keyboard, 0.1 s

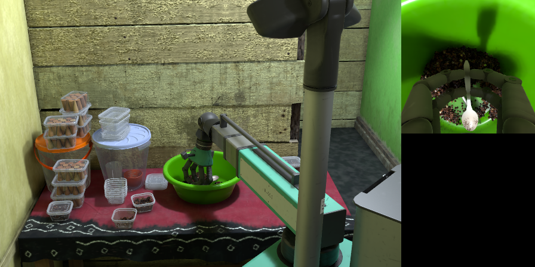R -37 920 1683, -22 97 -10, -61 -5 79, 6, tips 18 -12 130, 18 10 130, -18 10 130, -18 -10 130. Camera 959, -1 39 92, 100 2 0

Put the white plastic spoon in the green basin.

> d2 f2 w1 i1 l1 x6
